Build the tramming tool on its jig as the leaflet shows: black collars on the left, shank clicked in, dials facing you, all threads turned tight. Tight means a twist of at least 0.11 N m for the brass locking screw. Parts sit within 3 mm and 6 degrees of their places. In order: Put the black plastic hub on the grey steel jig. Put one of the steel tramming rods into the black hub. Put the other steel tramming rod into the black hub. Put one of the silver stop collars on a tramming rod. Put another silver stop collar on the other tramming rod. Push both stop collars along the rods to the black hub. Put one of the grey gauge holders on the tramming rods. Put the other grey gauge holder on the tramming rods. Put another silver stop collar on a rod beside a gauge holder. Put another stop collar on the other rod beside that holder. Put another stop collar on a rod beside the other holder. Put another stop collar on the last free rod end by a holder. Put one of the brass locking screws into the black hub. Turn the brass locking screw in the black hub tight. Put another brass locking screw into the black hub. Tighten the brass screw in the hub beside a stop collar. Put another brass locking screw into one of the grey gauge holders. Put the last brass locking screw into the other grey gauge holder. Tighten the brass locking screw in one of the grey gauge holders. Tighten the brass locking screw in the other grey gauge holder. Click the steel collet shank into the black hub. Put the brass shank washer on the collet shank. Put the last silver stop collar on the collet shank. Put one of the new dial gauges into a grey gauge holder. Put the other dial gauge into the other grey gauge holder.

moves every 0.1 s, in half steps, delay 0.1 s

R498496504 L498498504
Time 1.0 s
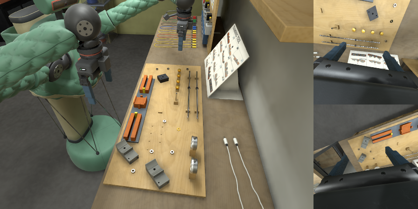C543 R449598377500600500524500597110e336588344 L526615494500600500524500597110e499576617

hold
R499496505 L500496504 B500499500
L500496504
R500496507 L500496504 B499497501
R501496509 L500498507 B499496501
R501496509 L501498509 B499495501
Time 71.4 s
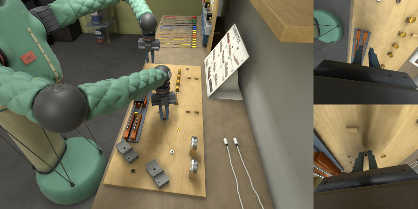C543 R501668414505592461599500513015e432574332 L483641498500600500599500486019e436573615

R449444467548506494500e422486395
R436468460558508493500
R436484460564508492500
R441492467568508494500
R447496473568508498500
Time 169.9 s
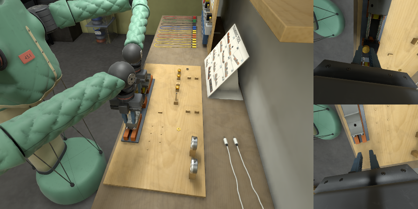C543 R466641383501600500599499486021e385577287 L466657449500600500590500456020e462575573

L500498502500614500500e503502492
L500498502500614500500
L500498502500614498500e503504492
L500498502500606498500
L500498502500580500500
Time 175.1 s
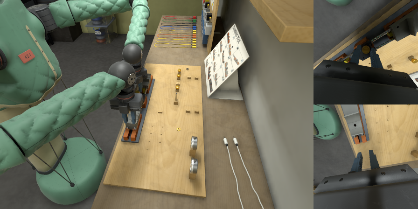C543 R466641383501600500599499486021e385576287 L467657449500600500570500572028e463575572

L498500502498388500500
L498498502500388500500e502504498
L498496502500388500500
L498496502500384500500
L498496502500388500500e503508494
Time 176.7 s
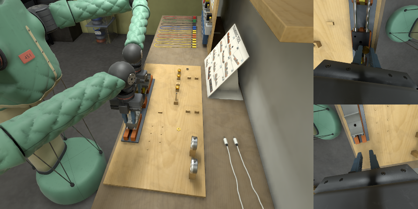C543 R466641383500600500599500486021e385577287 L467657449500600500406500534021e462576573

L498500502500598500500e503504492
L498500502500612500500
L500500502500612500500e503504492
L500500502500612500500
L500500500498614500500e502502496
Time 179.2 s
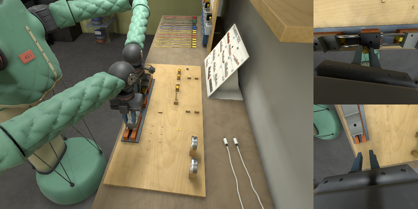C543 R466641383501600500599499486021e385577287 L467657449500600500442500418021e463575572

L496500500498614500500e502508498
L498500500500610500500
L498500500500578500500
hold
L498500502498506500500
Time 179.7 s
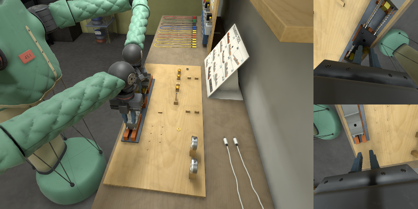C543 R466641383501600500599499486021e385577287 L467657449500600500402500480021e463575572

hold
L498498502500500500500
hold
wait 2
L498498502500500500510
L498498502500500500508
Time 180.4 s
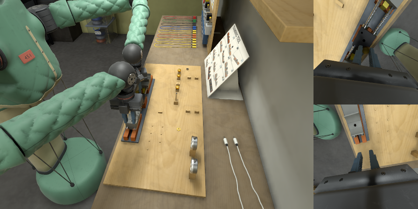C543 R466641383500600500599500486021e385577287 L467657449500600500402500480021e462575572

hold
hold
hold
L498498502500472500500
L498498502500428500500
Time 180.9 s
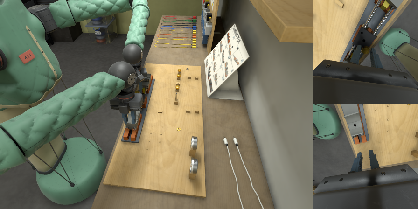C543 R466641383500600500599500486021e385577287 L467657449500600500402500479029e463575572

L498498502500396500500e502506498
L498498502500388500500
L498498502500388500500e502504498
L498496502500388500500
L498498502500386500500
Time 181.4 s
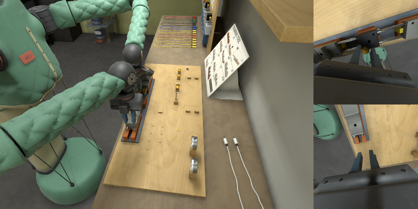C543 R466641383500600500599500486021e385577287 L467657449500600500457500410029e462576573

L496498502500386500500e503510494
L498498502500390500500
L498498502500414500500e503504492
L498500504500442500500
L498496502500458500500
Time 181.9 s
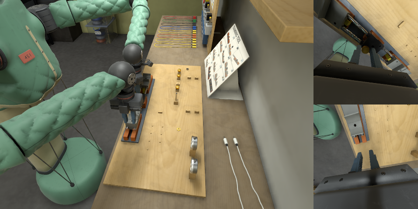C543 R466641383500600500599500486021e385577287 L467658449500600500544500410029e462576573

L498496502500462500500
L498498502500462500500
L498498502500462500500e503504492
L498498502500450500500
L498496502500426500500e502500496
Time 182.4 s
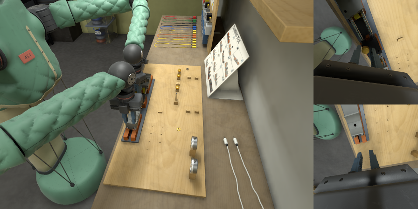C543 R466641383500600500599499486021e385576287 L467657449500600500572500431029e462576573

L498498502500400500500
L498496502500388500500
L498496502500384500500e503508492
L498498502500386500500
L498498502500386500500e503506492
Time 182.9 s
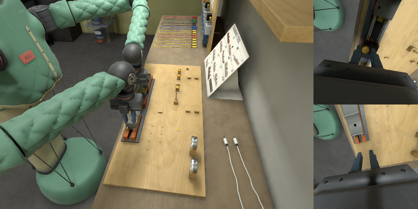C543 R466641383500600500599499486021e385577287 L467657449500600500599500514029e462576573

L496500502500388500500
L498498502500386500500e503506492
L498498502500386500500
L498496502500386500500e502502498
L496498502500386500500
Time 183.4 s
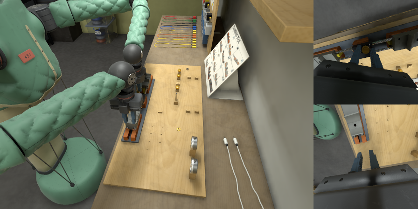C543 R466641383500600500599499486021e385577287 L467657449500600500541500591029e463577573

L498496502500388500500
L498496502500386500500e502506498
L498498502498386500500
L498498502500388500500e502504498
L498496502500388500500
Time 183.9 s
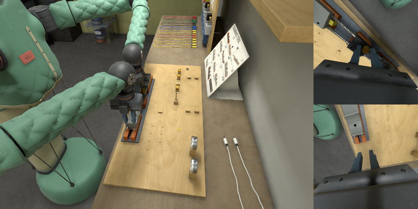C543 R466641383500600500599500486021e385578287 L467657449500600500445500583029e462577573

L498498502500390500483
L498498502500420500500e503510494
L498498502500464500500
hold
hold
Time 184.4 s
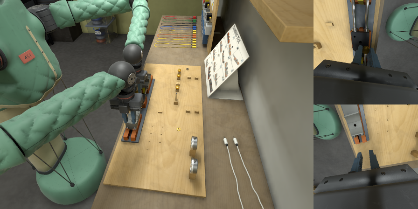C543 R466641383501600500599499486021e385577287 L467657449500600500405500532021e462577573

L498496502500532500500
L498498502500576500500e503504492
L498498502500604500500
L498498502500612498500e502500496
L498498502498602500500
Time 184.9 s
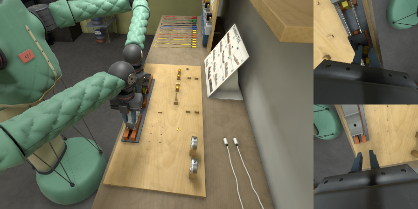C543 R466641383501600500599499486021e385577287 L467657449500600500435500576021e462577573

L498498502500574500500
L498498502500550500500
L498498500500540500500
L498498500500538500500e504502496
L498498502498538500500
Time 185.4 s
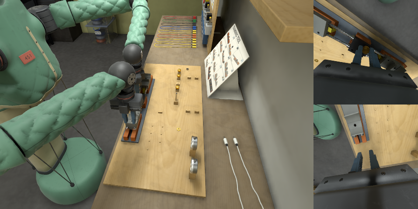C543 R466641383500600500599499486021e385577287 L467657449500600500487500599021e462577573

L498498502498540500500
L498498502500562500500
L498498502500590500500e503504492
L498498500500606500500
L498498500500612498500e503502492
